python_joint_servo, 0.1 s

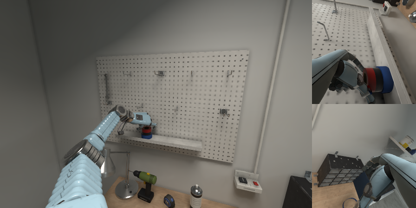R joints 97 32 -60 82 -126 89 -114, 614 46 1489, 0 0 -100, 100 0 0, 108, tips 16 23 126, 25 155 127, 7 155 127, -11 156 122, -28 156 103. L joints -8 78 41 50 97 -56 -95, 358 812 1373, 18 68 -71, -96 27 0, 49, tips 16 -39 127, 16 -139 128, 7 -69 74, -9 -64 62, -21 -60 55. Torso joints 697. Camera 54 84 1708, 45 87 -22, 89 -46 0
right.servo_j([1.694, 0.564, -1.040, 1.440, -2.199, 1.548, -1.984])
right.gripper.move(0.108)
right.move_thumb(0.016, 0.023, 0.126)
right.move_index(0.025, 0.155, 0.127)
right.move_middle(0.007, 0.155, 0.127)
right.move_ring(-0.011, 0.156, 0.122)
right.move_little(-0.028, 0.156, 0.103)
left.servo_j([-0.145, 1.363, 0.711, 0.870, 1.686, -0.975, -1.661])
left.gripper.move(0.049)
left.move_thumb(0.016, -0.039, 0.127)
left.move_index(0.016, -0.139, 0.128)
left.move_middle(0.007, -0.069, 0.074)
left.move_ring(-0.009, -0.064, 0.062)
left.move_little(-0.021, -0.060, 0.055)
torso.move(0.697)

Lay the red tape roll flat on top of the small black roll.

right.servo_j([1.694, 0.565, -1.040, 1.442, -2.199, 1.549, -1.983])
left.servo_j([-0.167, 1.361, 0.727, 0.895, 1.684, -0.973, -1.643])
left.move_thumb(0.016, -0.039, 0.128)
left.move_middle(0.007, -0.069, 0.080)
left.move_ring(-0.009, -0.063, 0.068)
left.move_little(-0.020, -0.060, 0.058)
